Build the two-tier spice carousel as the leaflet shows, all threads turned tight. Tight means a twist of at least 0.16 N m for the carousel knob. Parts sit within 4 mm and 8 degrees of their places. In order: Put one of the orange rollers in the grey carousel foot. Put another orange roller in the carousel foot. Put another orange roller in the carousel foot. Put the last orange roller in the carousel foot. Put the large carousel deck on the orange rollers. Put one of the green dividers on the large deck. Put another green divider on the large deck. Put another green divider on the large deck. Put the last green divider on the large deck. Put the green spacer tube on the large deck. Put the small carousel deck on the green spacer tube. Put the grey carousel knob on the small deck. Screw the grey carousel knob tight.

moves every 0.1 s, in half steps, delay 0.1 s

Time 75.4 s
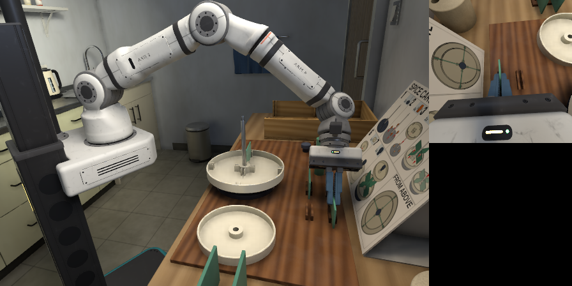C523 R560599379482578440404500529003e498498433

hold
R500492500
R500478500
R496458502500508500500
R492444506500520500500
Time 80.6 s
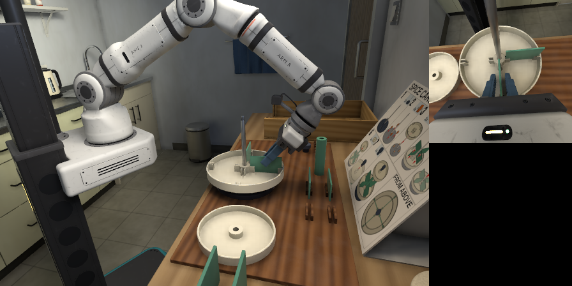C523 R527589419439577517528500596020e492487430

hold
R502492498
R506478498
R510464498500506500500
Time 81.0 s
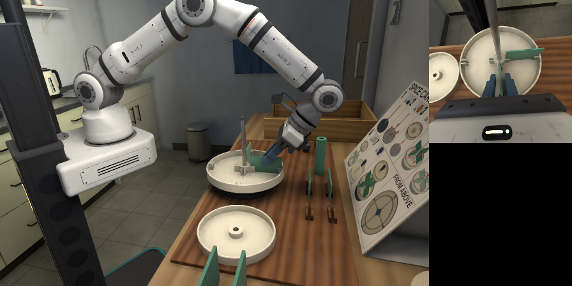C523 R527587419439577517528500596020e492486431

R514454500500514500500
R516458502500524500500
R520470504500534500500
R522484504500538500500
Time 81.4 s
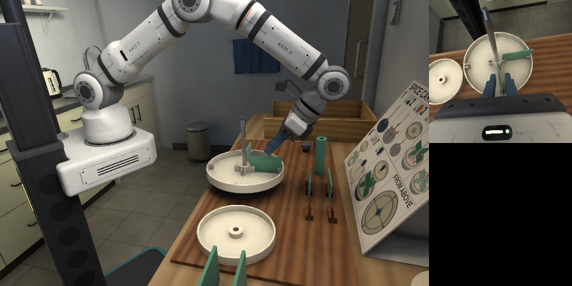C523 R531579419442578526542501591020e490484429

R522496502502540500500
R524502500502540500500
R524506496500540500500
R526506494500538500500
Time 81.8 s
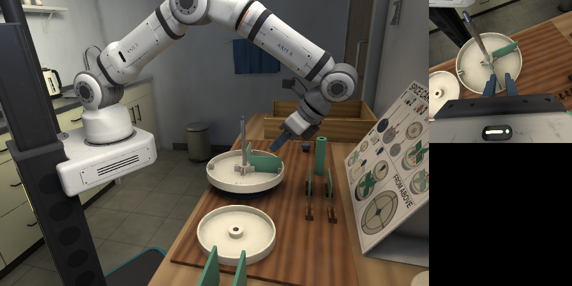C523 R536579419452577541565501576020e489486424

R524506492500538500500
R524506488500540500500
R524504486500540498500
R524504486500540498500
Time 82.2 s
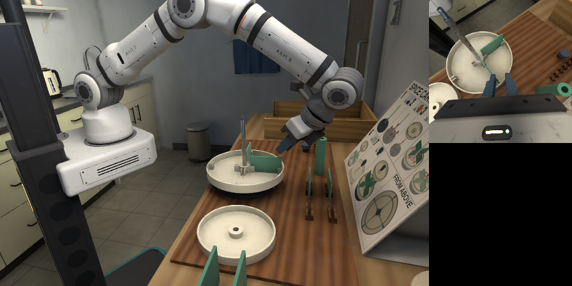C523 R541580417465577553583500555020e488488420

R522504486500540500500
R522506484500540500500
R524506482500538500500
R524504482500538500500
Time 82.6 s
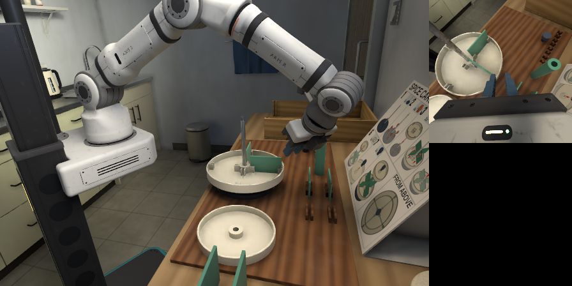C523 R545581414480577560595501531020e486487416

R522504482500540500500
R522506482498540498500
R522506478498540498500
R524510478500538500500
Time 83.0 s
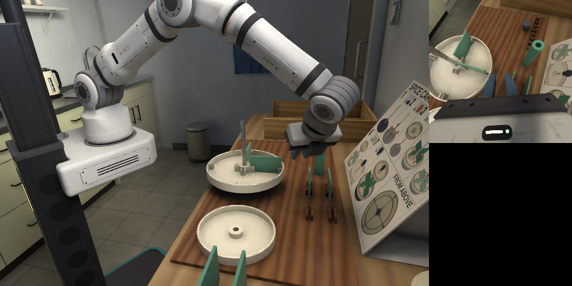C523 R550583410498578563600500503020e484486413

R524512478500540500500
R520516484500536500500
R514516490500530498500
R510516496500522500500
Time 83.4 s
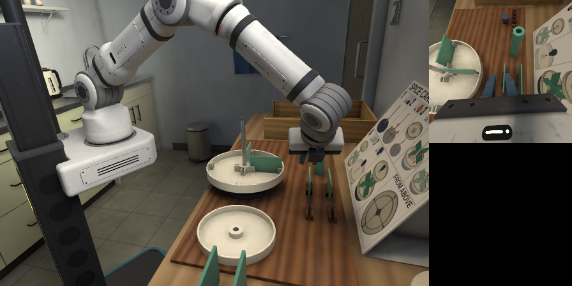C523 R554585407513578562598500479020e482485410

R506512498500516500500
R504508500500510500500
hold
R502502500500502500500
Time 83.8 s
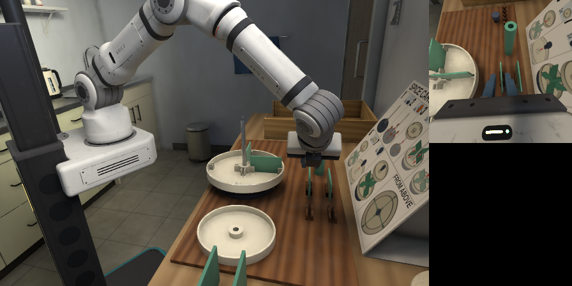C523 R555587407518578561596501471020e482485410

R500500500
hold
hold
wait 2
R502516504
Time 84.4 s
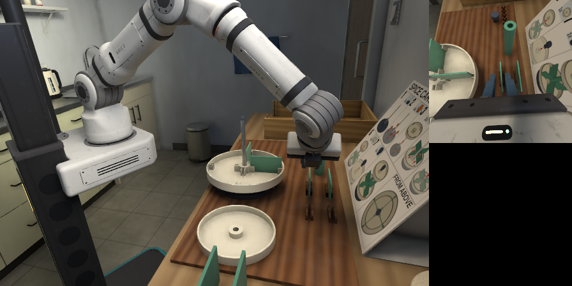C523 R555588407518578560596501471020e481485410

R504534510498500500500
R506548514
R506546514
R502538510
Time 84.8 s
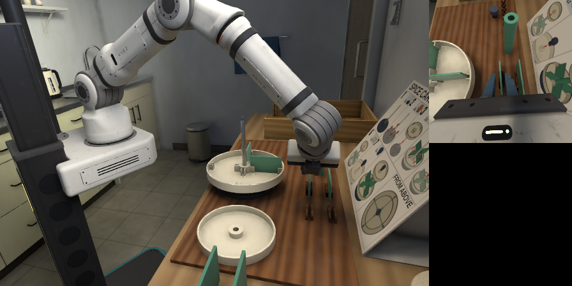C523 R556595409518578560596500471020e484489410

R502526506
hold
hold
R500500500
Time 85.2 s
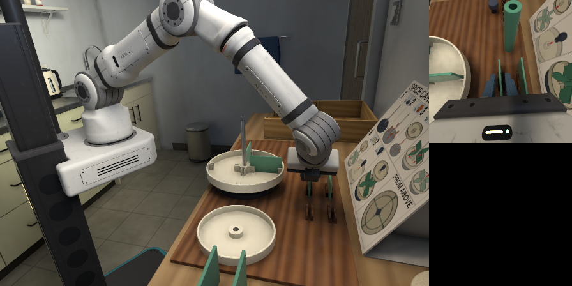C523 R556599410518578560596500471020e485491410

hold
hold
R500500500500500500480
hold
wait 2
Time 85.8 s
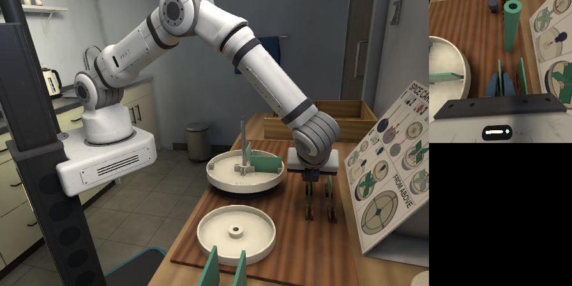C523 R556599410518578560596500471004e485491410

hold
hold
R500492500
R500478500
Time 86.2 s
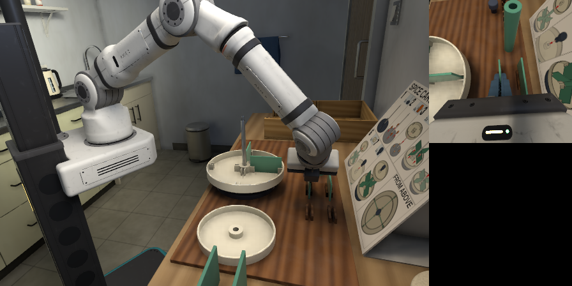C523 R556599410518578560596500471003e485491410

R494456490
R482438474
R463432453
R443442439
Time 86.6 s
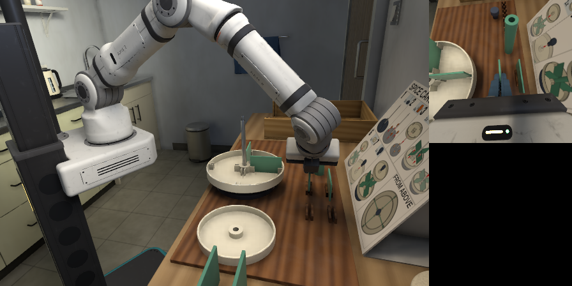C523 R554590407518578560596500470003e482486410

R423452437
R409460447
R398464469500498500500
R394468495
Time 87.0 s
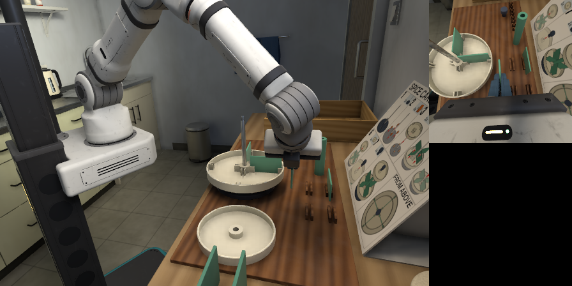C523 R536579395519578560596500471003e469474405

R394476523
R399484549500498502500
R415496561502496502500
R437506559
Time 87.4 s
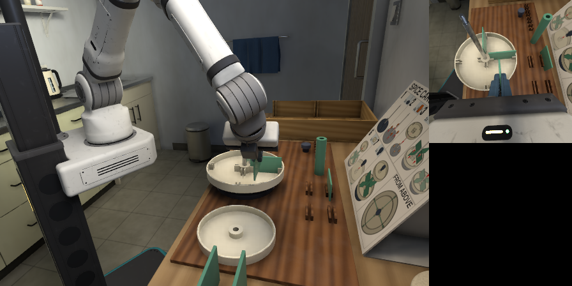C523 R516576402518578560596500472003e458462410

R461516547
R478520532
R490520516
R498514506
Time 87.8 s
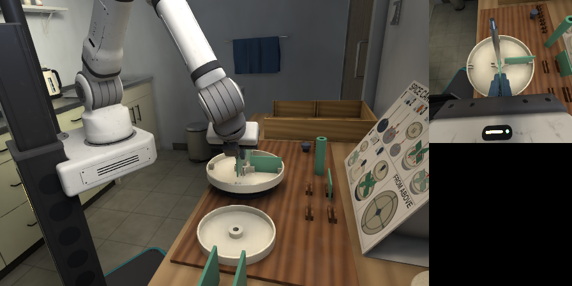C523 R510579409517578561596500473003e457460412

R500506502
hold
hold
hold
hold
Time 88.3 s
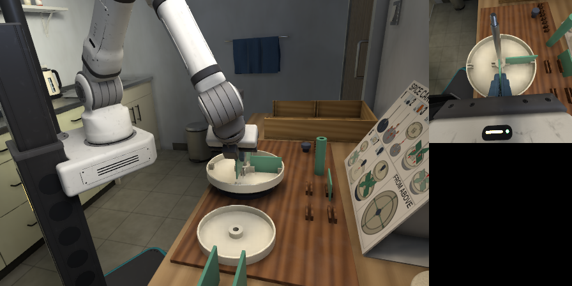C523 R510580409517578561596500473003e458460412

R500500500
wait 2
R500508500498500500500
R500514500
R500520500498500500500
R502520500
R500524500
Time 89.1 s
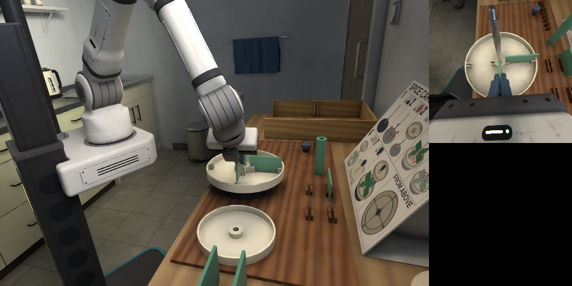C523 R510583409517578560596500473003e459462411

R500526500
R500524500
R500518500
R500510500
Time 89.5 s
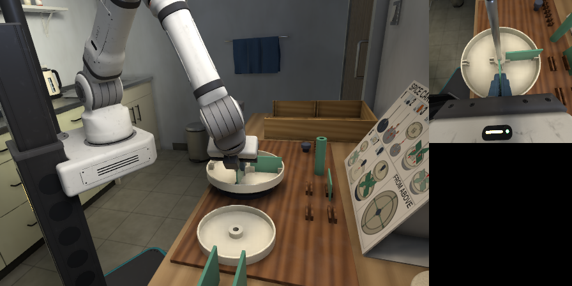C523 R510588409517578560596500473003e461464409

hold
hold
R500504500498500502517
hold
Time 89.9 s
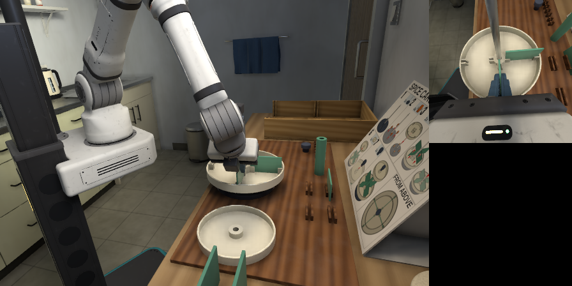C523 R510588409517578560596500472003e461465408

hold
R500500500500500500500
R498496500
R498486496
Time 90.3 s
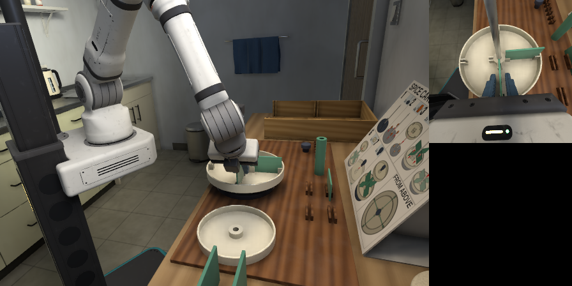C523 R510589409517578560596500472020e461465409

R498472492498500500500
R508454480492500502500
R522446472484500504500
R552464473476500508500
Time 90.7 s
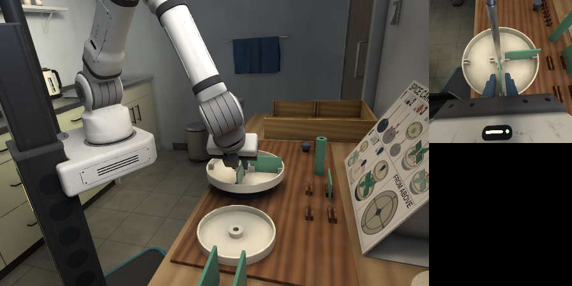C523 R511582407516580557596500472020e458460412

R578492479470500510500
R596510485466500510500
R600512491466502510500
R598510497466502510500
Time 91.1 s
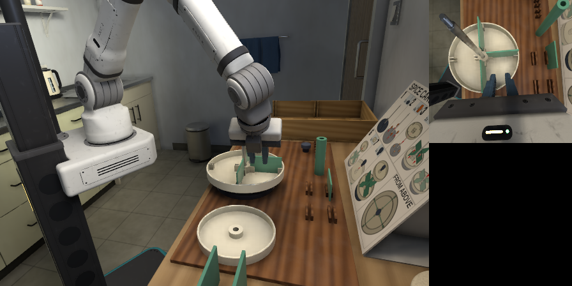C523 R524580403512590542596500472020e463461417

R596510501466502510500
R596512503464500510500
R596510505464500510500
R598508509466500510500
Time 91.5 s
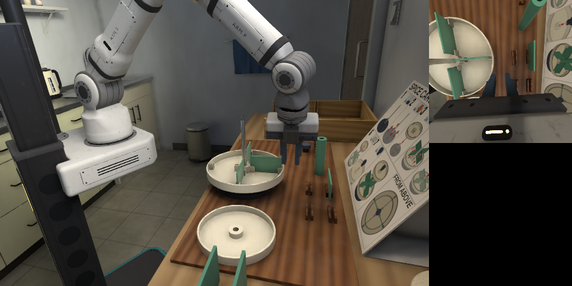C523 R546583403504599516596501472020e477470426

R596510511468502508500
R582514511472502506500
R564518509478500506500
R540520507484500504500
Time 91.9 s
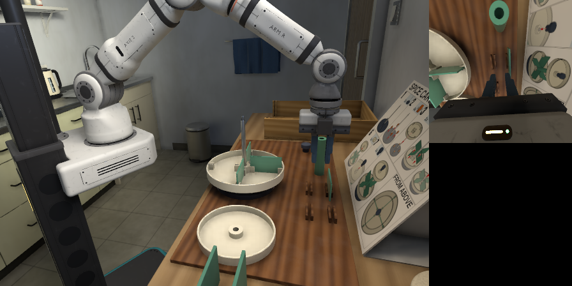C523 R564585405498600496596500471020e489481432

R522520502488500502500
R506514500
R502508500
R500504500
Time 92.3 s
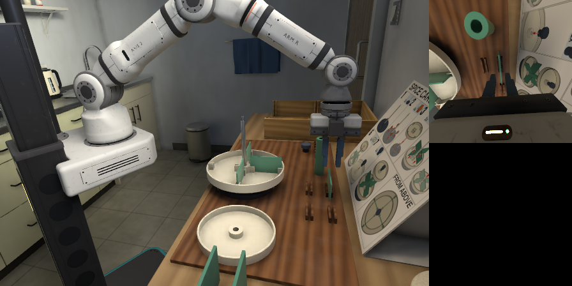C523 R568588405497599489596500471020e491484433

hold
hold
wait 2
R498516500498500502500
R498534498
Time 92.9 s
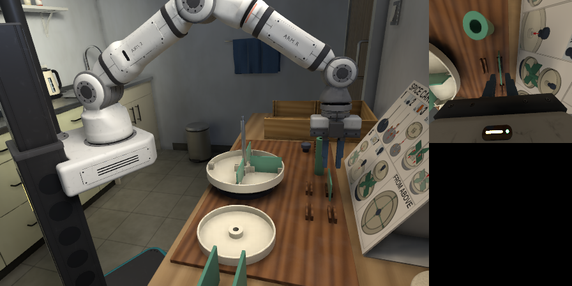C523 R568589406497599489596500471020e492485433

R498548498
R498548498
R498536498
R498526498
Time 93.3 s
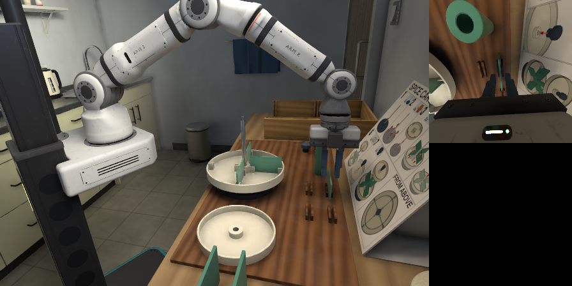C523 R567598405496599488596500471020e494490433

hold
hold
hold
hold
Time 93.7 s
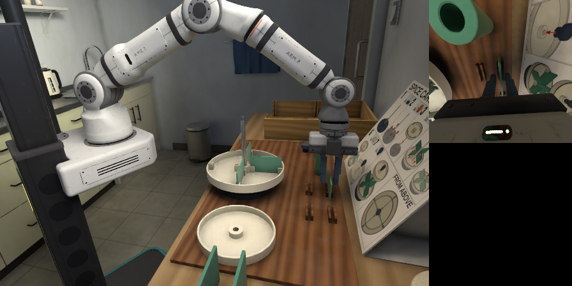C523 R567600405496599488596500471020e494490432

R500500500500500500480
hold
hold
hold
hold
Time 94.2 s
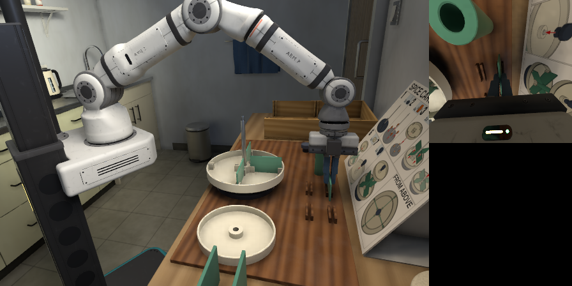C523 R567600405496599488596500471003e494490432

hold
R500498500
R500484500
R498466500500498500500
R494434496500490500500
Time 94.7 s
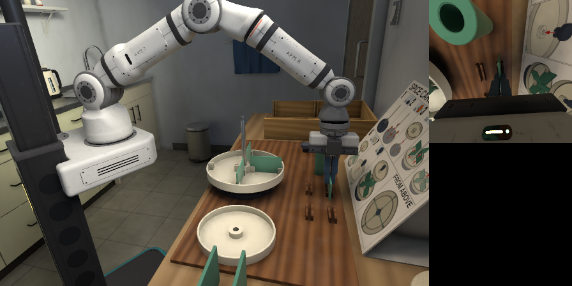C523 R568598405496599488596500471003e494489433

R486410490500480500500
R480392484500474500500
R470390480502470500500
R464390480502468500500
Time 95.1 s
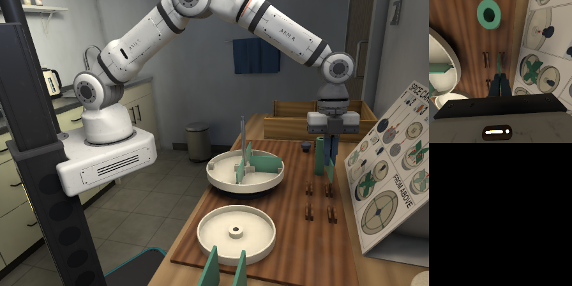C523 R565580403498599487599500485003e485476433

R456392481500466502500
R452396485498466502500
R446400487500466502500
R440406489500464500500
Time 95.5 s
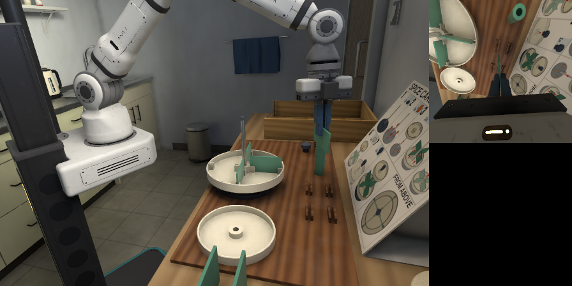C523 R556559399501599487600500508003e472462434

R434410493500462500500
R426420501500462502500
R420430507500462502500
R414446513500462502500
